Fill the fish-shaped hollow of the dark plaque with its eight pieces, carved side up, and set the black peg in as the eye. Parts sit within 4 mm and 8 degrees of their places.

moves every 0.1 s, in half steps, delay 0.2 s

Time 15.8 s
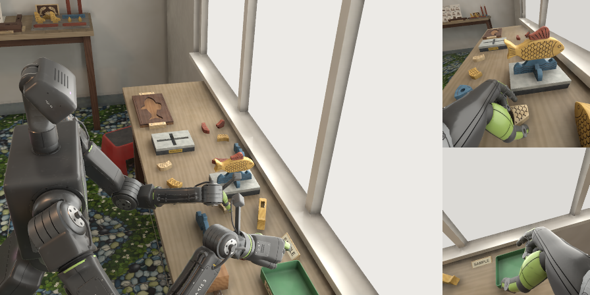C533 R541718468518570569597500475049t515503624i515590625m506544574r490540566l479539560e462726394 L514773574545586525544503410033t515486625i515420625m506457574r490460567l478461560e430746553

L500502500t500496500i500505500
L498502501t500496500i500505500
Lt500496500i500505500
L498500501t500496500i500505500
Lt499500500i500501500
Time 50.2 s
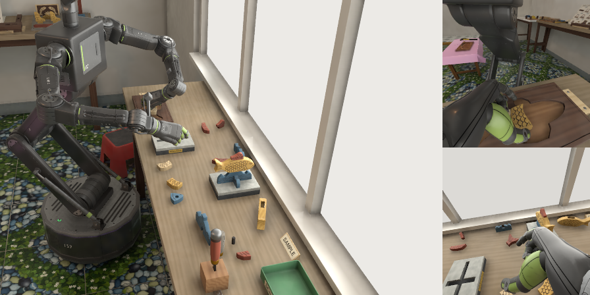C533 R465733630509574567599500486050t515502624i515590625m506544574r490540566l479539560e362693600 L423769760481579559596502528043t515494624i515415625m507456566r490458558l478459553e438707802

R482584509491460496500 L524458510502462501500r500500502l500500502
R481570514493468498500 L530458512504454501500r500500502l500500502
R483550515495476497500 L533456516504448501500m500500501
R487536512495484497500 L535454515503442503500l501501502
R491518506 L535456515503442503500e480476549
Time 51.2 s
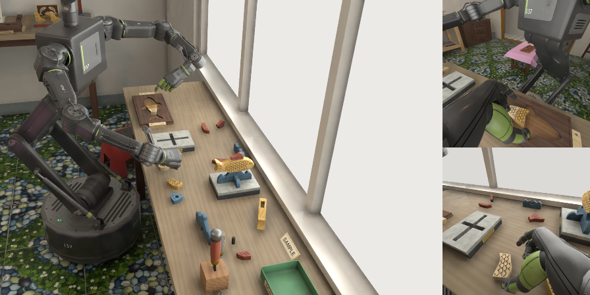C533 R457766632479580556593498538050t515502624i515590625m506544574r490540566l479539560e376708611 L438746765441575529545501589043t515493624i515413625m506457574r490460566l479461559e431694824

L527464513501450504500
L522470511501458504500
L517476510501468502500
L512482507501478502500
L505490503501488502500
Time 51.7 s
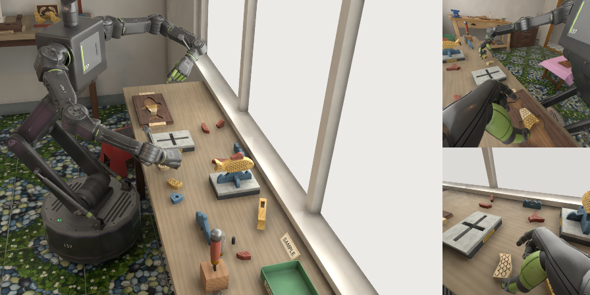C533 R457766633479580556593498538050t515502624i515590625m506544574r490540566l479539560e376708611 L446736767431572498497501600043t515493624i515413625m506457574r490460566l479461559e422690836

L500496500500496500500
hold
hold
R498498501
hold
L496498499
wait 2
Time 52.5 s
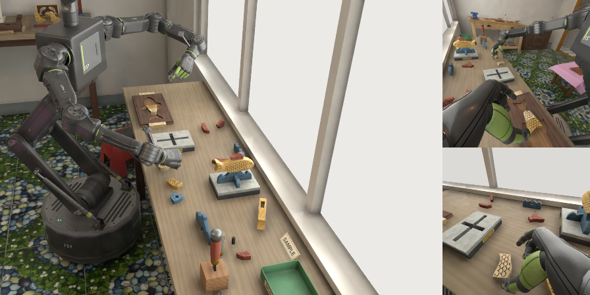C533 R457766633479580556593498538050t515502624i515590625m506544574r490540566l479539560e376708611 L448734768431572490486500599043t515493624i515413625m506457574r490460566l479461559e419689838

hold
R489504511
R481510522
R479516522
R482520519
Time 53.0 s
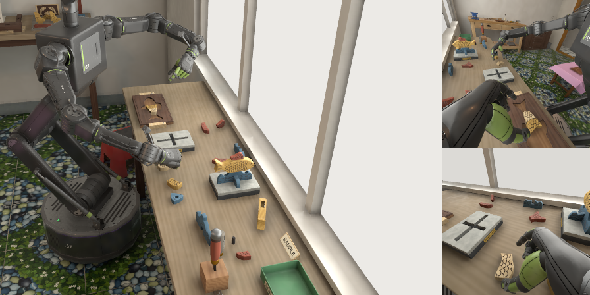C533 R456767634479580556593498538050t515502624i515590625m506544574r490540566l479539560e375708610 L448734768431572490486500599043t515493624i515413625m506457574r490460566l479461559e419689838

R487522512
R493518506
R497508503
hold
R498498501
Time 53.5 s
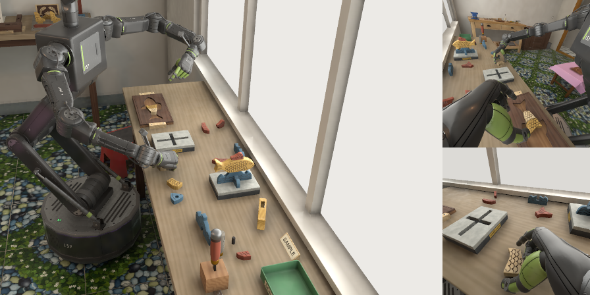C533 R453772638479580556593498538050t515502624i515590625m506544574r490540566l479539560e371711610 L448734768431572490486500599043t515493624i515413625m506457574r490460566l479461559e419689838

hold
Rt500506500i500494500
hold
R498500501t500506500i501494500e506494500
R498502501t499505500i500494500
Rt500505500i500495500
R498500501t500505500i500495500
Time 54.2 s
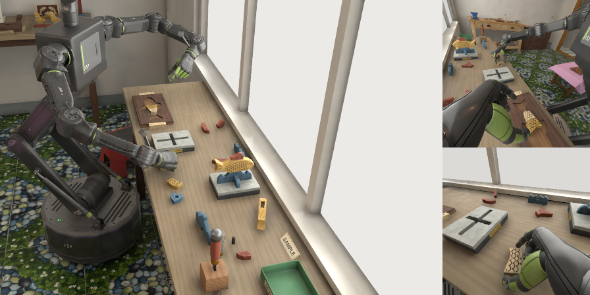C533 R453773638479580556593498538042t515507624i515585625m506544574r490540566l479539560e372711610 L448734768431572490486500599043t515493624i515413625m506457574r490460566l479461559e419689838

R498500501t500499500i500499500
Rt500505500i500494500l500500499
R498496501t500511499i501489499m500500497r500500497l500500497
R495478505t501515499i502486499l501500497
R495456514m500500497r500500497
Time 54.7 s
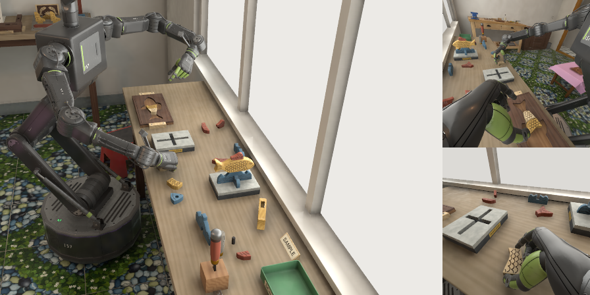C533 R453773638479580556593498538037t515510624i515581625m506544574r490540566l479539559e372711610 L448734768431572490486500599043t515493624i515413625m506457574r490460566l479461559e419689838

R491442529500502500500t501516499i501485498m500500497r500500497l501501498
R485440550500504500500m500500497l501501498
R477444577500506500500m500500497r500500497l500500498
R474452594502506499500m500500497r500500497l500500498
R469464608502508501500e491474488
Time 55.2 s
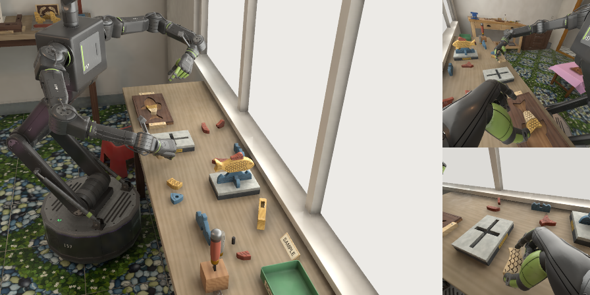C533 R451763644480580556593498536034t515512625i515579625m506544569r490540561l479540555e367706605 L448734768431572490486500599043t515493624i515413625m506457574r490460566l479461559e419689838

R469478614501508502500m500500497r500501497l500501498e502474493
R468488617500508500500e515480500
R468492617502508499500e529480507
R471494605502508499500m500501498r499501499l500501499
R471496597501506502500
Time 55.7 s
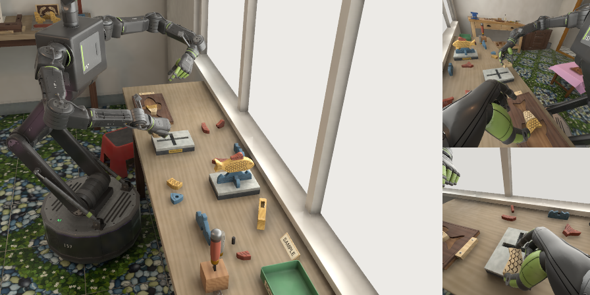C533 R444755674484580557596498529034t515512625i515579625m506544565r490541557l479540552e365699602 L448734768431572490486500599043t515493624i515413625m506457574r490460566l479461559e419689838

R469498598501506502500e531530523
R468498604500506500500r500502499e525568532
R467498608500508500500
R466496611502510499500
R466496611502510499500
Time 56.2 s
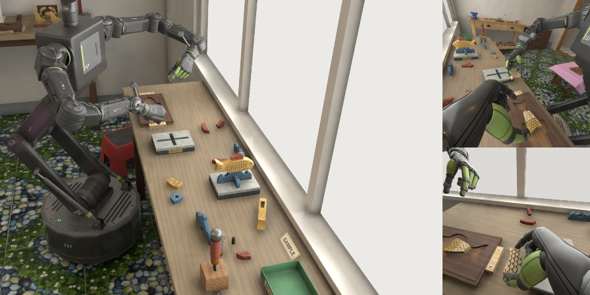C533 R435755705487580558597499523035t515512625i515579625m506545563r490542556l478541551e374703608 L448734768431572490486500599043t515493624i515413625m506457574r490460566l479461559e419689838

R462498610499510498500
R459498609499508498500e538568587
R457498609500508500500e537560596
R464502611500508500500e533558607
R476508610500508500500e529552614
